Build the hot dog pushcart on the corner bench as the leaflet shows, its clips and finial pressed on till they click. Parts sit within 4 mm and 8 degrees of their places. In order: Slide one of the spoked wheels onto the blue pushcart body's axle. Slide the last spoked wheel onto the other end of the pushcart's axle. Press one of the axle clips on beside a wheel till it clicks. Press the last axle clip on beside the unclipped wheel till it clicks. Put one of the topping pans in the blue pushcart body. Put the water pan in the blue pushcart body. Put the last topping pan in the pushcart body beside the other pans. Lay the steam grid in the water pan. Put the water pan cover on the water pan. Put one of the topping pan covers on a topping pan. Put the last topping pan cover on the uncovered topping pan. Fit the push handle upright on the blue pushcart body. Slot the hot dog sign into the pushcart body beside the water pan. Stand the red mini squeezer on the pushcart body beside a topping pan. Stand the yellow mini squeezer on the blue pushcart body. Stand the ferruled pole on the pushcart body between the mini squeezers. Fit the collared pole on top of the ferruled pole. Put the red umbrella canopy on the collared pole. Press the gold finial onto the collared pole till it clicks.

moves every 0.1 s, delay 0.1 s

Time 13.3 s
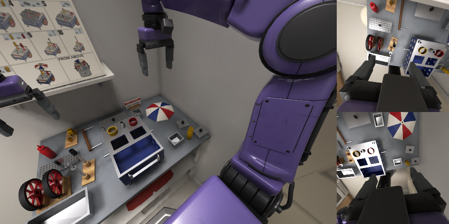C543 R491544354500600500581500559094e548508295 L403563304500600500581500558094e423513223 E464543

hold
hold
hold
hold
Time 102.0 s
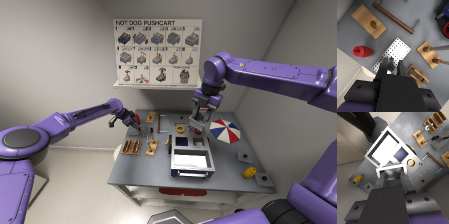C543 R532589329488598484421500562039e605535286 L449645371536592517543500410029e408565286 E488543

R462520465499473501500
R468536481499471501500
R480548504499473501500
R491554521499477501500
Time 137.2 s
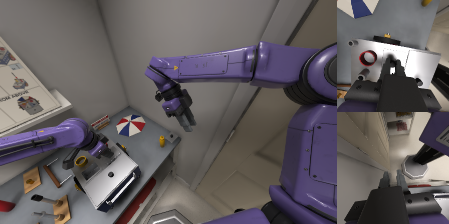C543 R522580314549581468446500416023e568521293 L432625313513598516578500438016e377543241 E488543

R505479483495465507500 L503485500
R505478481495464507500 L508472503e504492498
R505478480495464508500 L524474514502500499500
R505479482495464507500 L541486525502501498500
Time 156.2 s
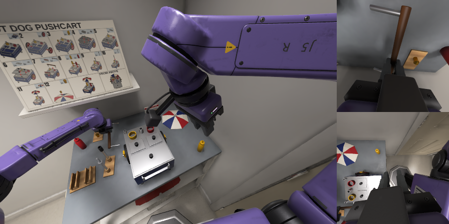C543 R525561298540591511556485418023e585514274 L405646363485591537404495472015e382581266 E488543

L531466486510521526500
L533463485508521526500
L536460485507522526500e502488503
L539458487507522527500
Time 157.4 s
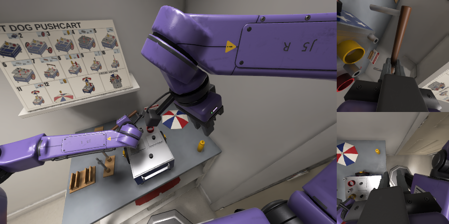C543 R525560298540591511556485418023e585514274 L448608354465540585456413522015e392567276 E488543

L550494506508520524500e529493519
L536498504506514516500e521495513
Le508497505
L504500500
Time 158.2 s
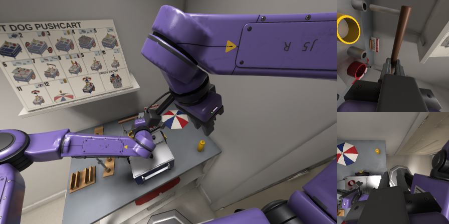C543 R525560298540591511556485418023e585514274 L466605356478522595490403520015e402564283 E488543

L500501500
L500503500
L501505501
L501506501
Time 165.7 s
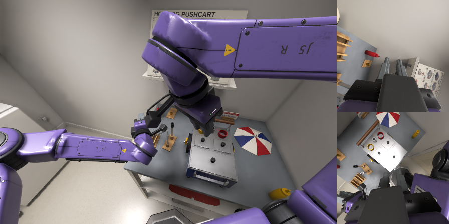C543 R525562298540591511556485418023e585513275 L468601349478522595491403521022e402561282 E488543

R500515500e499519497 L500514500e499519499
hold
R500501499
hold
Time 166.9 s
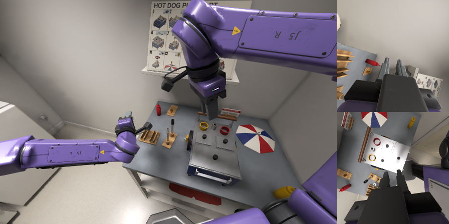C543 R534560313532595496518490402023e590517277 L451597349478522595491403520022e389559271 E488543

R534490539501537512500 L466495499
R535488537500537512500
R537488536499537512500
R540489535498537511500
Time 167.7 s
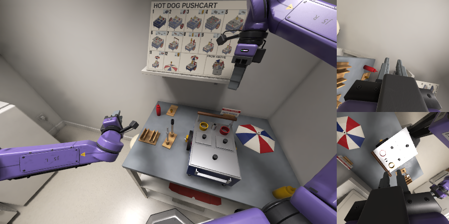C543 R561552339493598481435481426023e602527280 L440595349478522595491403520022e380559260 E488543

R552501530497538503500
R553504529497538502500
R552507527497538502500
R549511525497538502500
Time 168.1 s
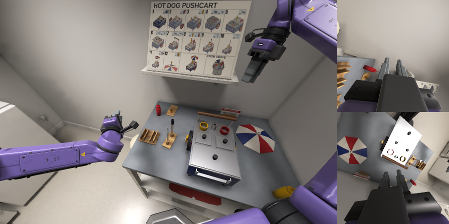C543 R579553350480596483409475466023e604530282 L440596349478522595491403520022e380559260 E488543

R542516523496538503500
R534520520495538504500
R524525517494537507500
R516529514493536509500
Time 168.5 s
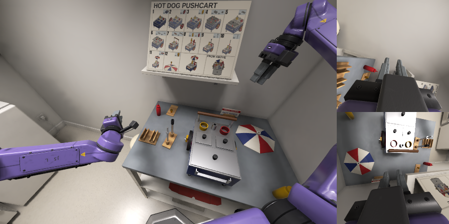C543 R594558358469594490405470512023e607537285 L440596349478522595491403520022e380559260 E488543

R508534511492535511500
R502537510490535512500
R501540512489535513500
R502541515489535513500
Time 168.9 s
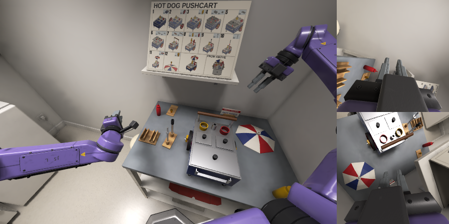C543 R597571362453588497425462554023e615548285 L440595349478522595491403520022e380559260 E488543

R506543519488535513500
R509544522488535513500
R513546526488535513500
R516546529488535512500
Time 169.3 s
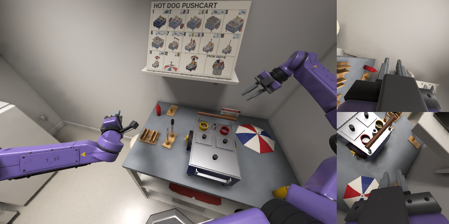C543 R599587369441580508462463585023e620559284 L440595349478522595491403520022e380559260 E488543

R519547532489535512500
R520547534489535512500
R521546535490535511500
R522545536491534511500
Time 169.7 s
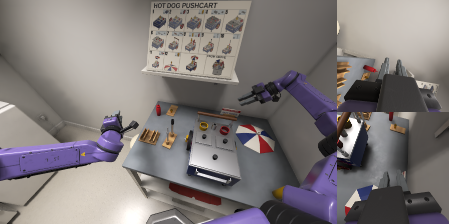C543 R606603380435573524507475597023e620566286 L440595349478522595491403520022e380559260 E488543

R522544536493534511500
R522541534494533511500
R515528524496524507500
hold
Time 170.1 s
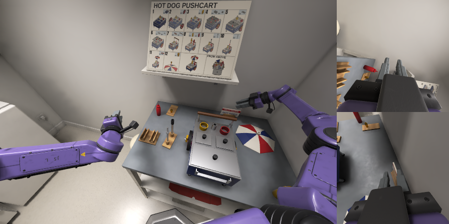C543 R614619393439567543548488587023e617572291 L440596349478522595491403520022e380559260 E488543

R501503504
hold
R499500500500500500500
hold
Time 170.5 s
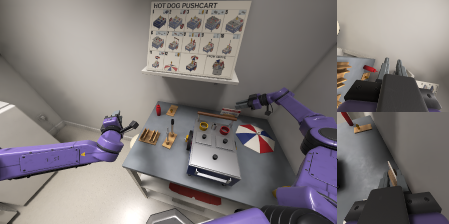C543 R615620394441567546553489584023e616573292 L440595349478522595491403520022e380559260 E488543

R499502501
R495510503
R491519506500501500500
R489524507
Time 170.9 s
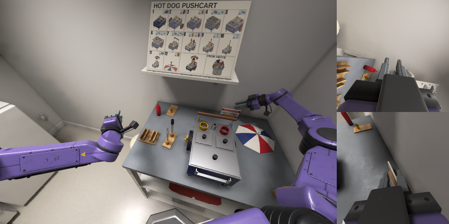C543 R614623395441567546553490584023e616574292 L440595349478522595491403520022e380559260 E488543

R491524507
R493519505
R496514503
R497507502
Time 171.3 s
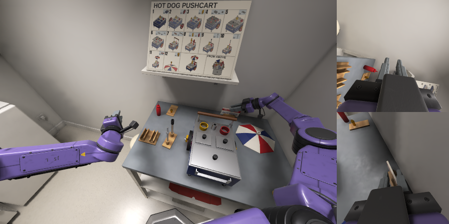C543 R611631397441566546554490583023e614577295 L440596349478522595491403520022e380559260 E488543

hold
hold
hold
R500500500500500500477
hold
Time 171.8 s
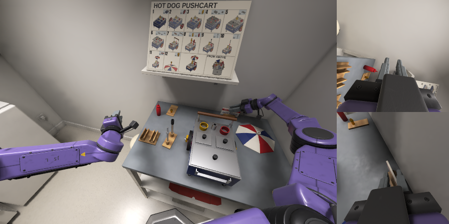C543 R610632398441567546554490583023e613578296 L440596349478522595491403520022e380559260 E488543

hold
hold
hold
hold
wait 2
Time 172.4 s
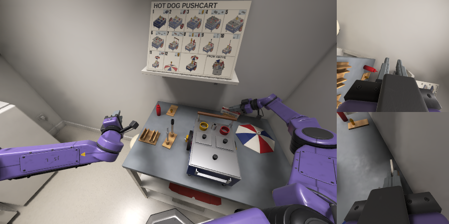C543 R610632398441566546554490583005e613578296 L440596349478522595491403520022e380559260 E488543

hold
R499500500
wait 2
R500488500
R500477500
R500468499
R499466496500499499500
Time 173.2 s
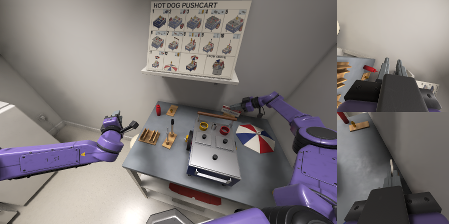C543 R610627398441567546554490583005e614576295 L440596349478522595491403520022e380559260 E488543

R498463488496496494500
R496460480493491488500
R494455470489487482500
R493451463487485478500
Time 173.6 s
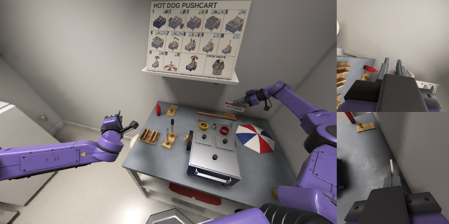C543 R609614393445574539548489587005e616570291 L440596349478522595491403520022e380559260 E488543

R493448460485484476500
R492448459485482476500
R490448458485481477500
R488449457485479477500
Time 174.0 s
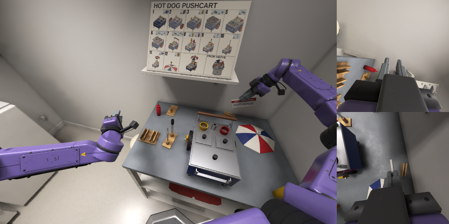C543 R607596379463592516527494596005e616558288 L440595349478522595491403520022e380559260 E488543

R485450456485477478500
R481452456485475478500
R475458457486472479500
R470465458486470481500
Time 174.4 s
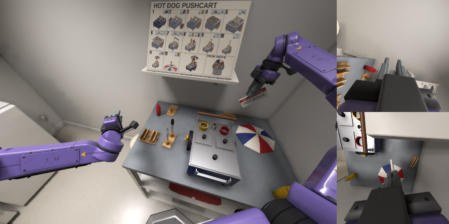C543 R601578364489599493498507600005e611544286 L440595349478522595491403520022e380559260 E488543

R462476460488468484500
R454486462491467486500
R449496465493466489500
R446504467493466491500
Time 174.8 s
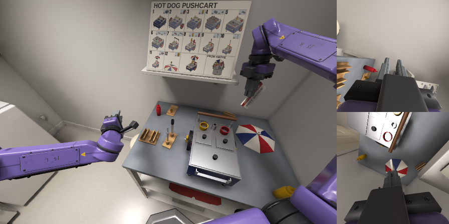C543 R587570350515597481463523590005e605532282 L440596349478522595491403520022e380559260 E488543

R445510469493467493500
R444514470493468494500
R444517471493469495500
R445519471492469495500
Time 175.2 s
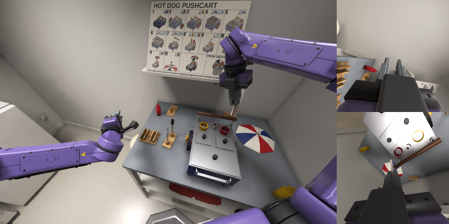C543 R567574339532593483434534567005e601527280 L440596349478522595491403520022e380559260 E488543

R447520468491469496500
R450518464489468496500
R457511458486467496500
R466502453483467495500
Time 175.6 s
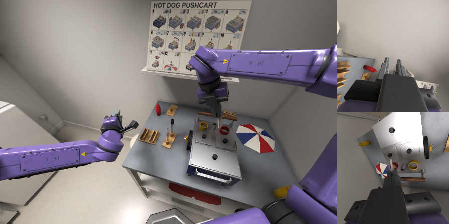C543 R549580328543589488417545533005e593524284 L440596349478522595491403520022e380559260 E488543

R478494450480468496500
R489489448478468496500
R499489450477469496500
R507493452476469496500
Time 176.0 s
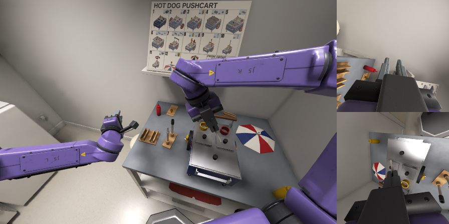C543 R542578310553584487416552487005e587519282 L440596349478522595491403520022e381559260 E488543

R512498456475470497500
R516503460475470497500
R516510465474471497500
R513518470473472497500
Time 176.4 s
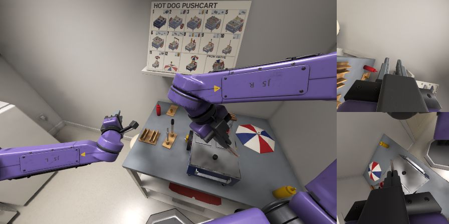C543 R546578295562577485431545443005e588515274 L440596349478522595491403520022e380559260 E488543

R506530477472473498500
R498539483472475500500
R492546489471476501500
R489546493473478502500
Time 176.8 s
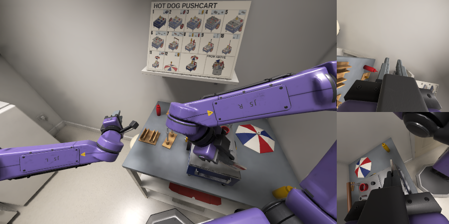C543 R548589287570570482457521412005e586517279 L440595349478522595491403520022e380559260 E488543

R492533495481485502500
hold
R499504499497498502500
hold
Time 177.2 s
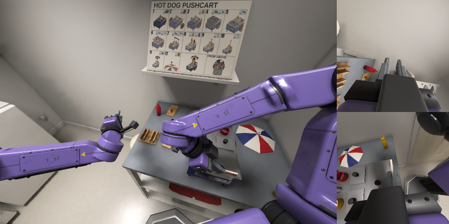C543 R545599285572567480473501404005e580522291 L440596349478522595491403520022e381559260 E488543

R500500500
hold
R500502502
R501503503
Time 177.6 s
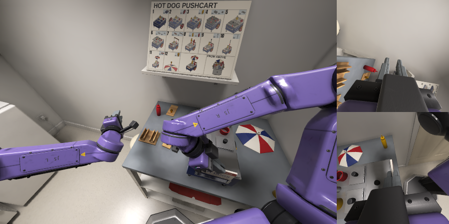C543 R545599285571567480473500404005e580523291 L440596349478522595491403520022e380559260 E488543

R502504504
R502505504
R501506503
R500506501
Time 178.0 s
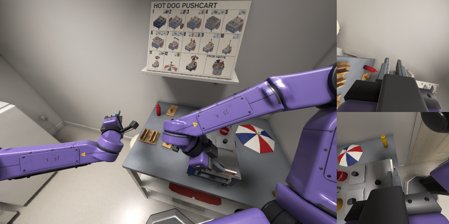C543 R546601287571567480473500404005e580523292 L440596349478522595491403520022e380559260 E488543

R500506500
R500507500
R500507500
R500499500
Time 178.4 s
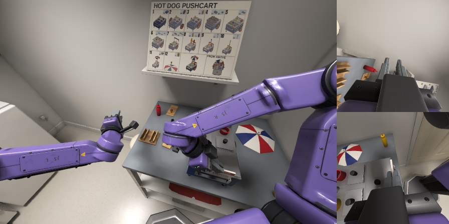C543 R546603287571568480472500404005e579524294 L440595349478522595491403520022e380559261 E488543

R500498501
hold
hold
hold
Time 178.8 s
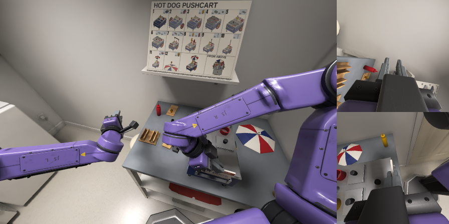C543 R546603287571567480473500404005e580524293 L440596349478522595491403520022e381559260 E488543

hold
R501501500500500499500
R501503500
hold
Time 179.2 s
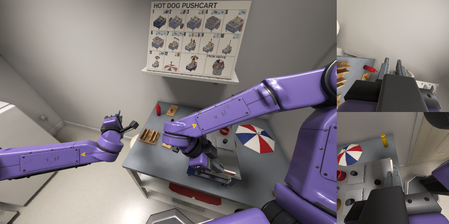C543 R546603287572567480473500404005e579524293 L440595349478522595491403520022e380559260 E488543

hold
hold
hold
R500498500
R500495500
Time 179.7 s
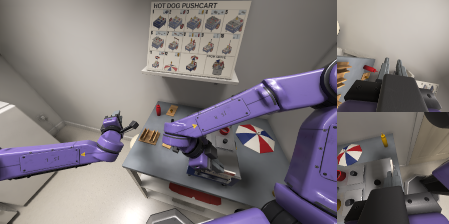C543 R546603287571567480473500404005e579524294 L440596349478522595491403520022e380559260 E488543

R501496500
R502499499
R502503499
R501505499
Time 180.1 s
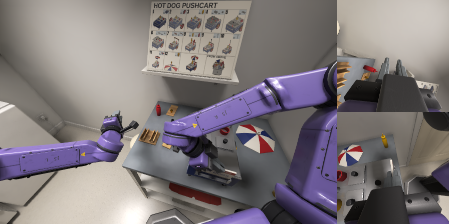C543 R546602287572566480473500404005e580524293 L440595349478522595491403520022e380559260 E488543

hold
hold
hold
R500500500
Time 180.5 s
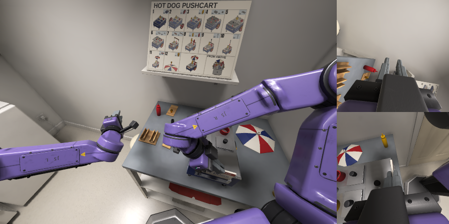C543 R547603287572566480473500404005e579524294 L440596349478522595491403520022e380559260 E488543

hold
R500501500
R500504500
R500506500
R500507500
R500507500
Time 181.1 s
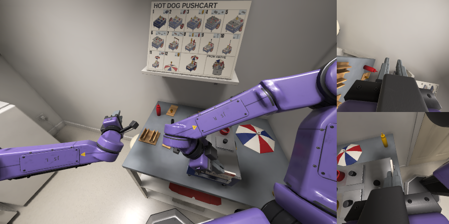C543 R547605287572566480473500404005e579525294 L440596349478522595491403520022e380559260 E488543

R500507500
R500507500
R500506500
R500506500
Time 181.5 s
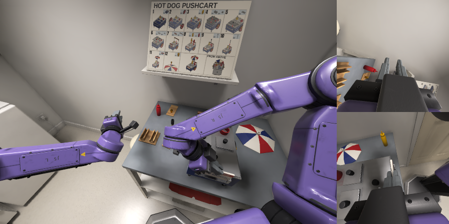C543 R547607287572566480473500404005e578527296 L440596349478522595491403520022e380559260 E488543

R500506500
R500505500
hold
hold
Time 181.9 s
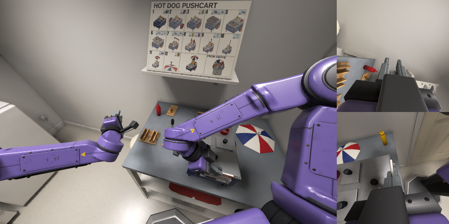C543 R547609287572566480473500404005e578528297 L440596349478522595491403520022e380559260 E488543

hold
R500500499500500500510
R500500499500500500506
R500500500
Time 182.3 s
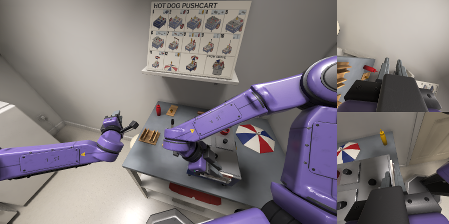C543 R547610287572566480473500404015e578528298 L440595349478522595491403520022e380559260 E488543

hold
R496494501
R487481502
R473475500
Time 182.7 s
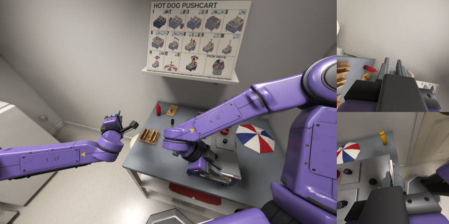C543 R546608287572566480473500404011e577528297 L440596349478522595491403520022e380559260 E488543

R457481495
R445491490500500500500
R438498487
R446500488
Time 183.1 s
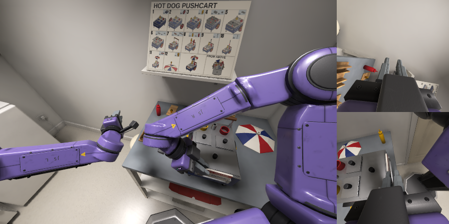C543 R530602285572566480473501404011e567525298 L440595349478522595491403520022e380559260 E488543

R467501492
R487501496
hold
hold
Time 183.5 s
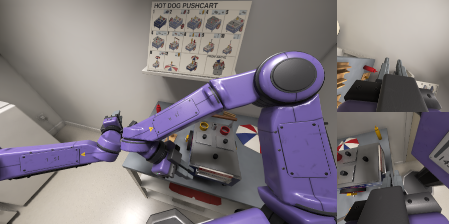C543 R519602283572566480473500404011e554527300 L440596349478522595491403520022e381559260 E488543

hold
R500498500 L499498500
R500492500e500491499 L500492500e500492500
R500483500e500482499 L501483500e500483500
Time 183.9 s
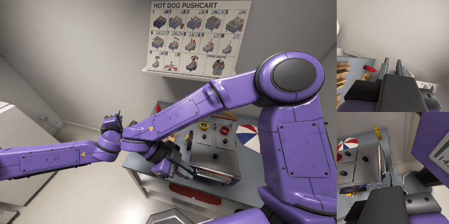C543 R519602282572567480473500404011e554527300 L440595349478522595491403520022e381559260 E488543

R500475500e500475499 L501474500e500475500
R500471499e501472498 L500471499e500473499
R500470499e502472498 L500470499e500473498
R500474500e501475500 L500475500e500475500
